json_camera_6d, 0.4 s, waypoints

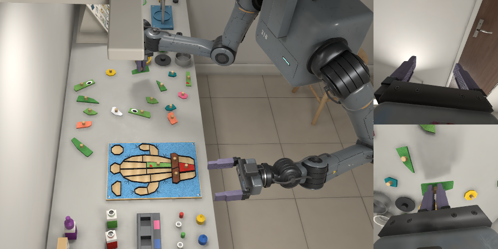R -201 -251 2049, -8 64 76, -91 26 -32, 11. L 80 156 1294, -99 9 -14, 16 76 -63, 94. Base. Camera 1470, 8 -65 -75
{"right": {"position": [-0.201, -0.251, 2.049], "rotation": [0.404, 0.719, -0.566, -0.911, 0.263, -0.317], "gripper": 0.011}, "left": {"position": [0.080, 0.156, 1.294], "rotation": [-0.050, 0.646, 0.762, 0.155, 0.759, -0.633], "gripper": 0.094}, "base": [0.000, 0.000, 0.000]}

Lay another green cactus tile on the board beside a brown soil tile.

{"right": {"position": [-0.181, -0.175, 1.983], "rotation": [0.826, 0.464, -0.319, -0.558, 0.599, -0.574], "gripper": 0.000}, "left": {"position": [0.080, 0.156, 1.294], "rotation": [-0.050, 0.646, 0.762, 0.155, 0.758, -0.633], "gripper": 0.094}, "base": [0.000, 0.000, 0.000]}
